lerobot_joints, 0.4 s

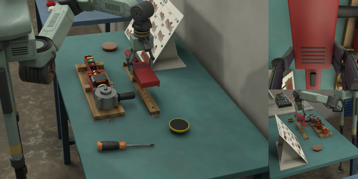R joints -62 112 73 114 63 95 34, 637 -4 125, 1 0 -100, -100 0 -1, 73. Torso joints 619. Base. Camera 154 -1377 974, 26 79 -55, 95 -30 3
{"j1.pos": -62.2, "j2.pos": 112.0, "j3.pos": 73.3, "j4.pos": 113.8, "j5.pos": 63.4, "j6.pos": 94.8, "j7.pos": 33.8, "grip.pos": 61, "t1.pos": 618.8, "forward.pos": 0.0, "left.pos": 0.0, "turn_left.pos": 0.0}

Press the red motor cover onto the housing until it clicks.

{"j1.pos": -77.8, "j2.pos": 110.5, "j3.pos": 61.3, "j4.pos": 125.2, "j5.pos": 56.1, "j6.pos": 99.4, "j7.pos": 34.3, "grip.pos": 51, "t1.pos": 618.9, "forward.pos": 0.0, "left.pos": 0.1, "turn_left.pos": 0.0}
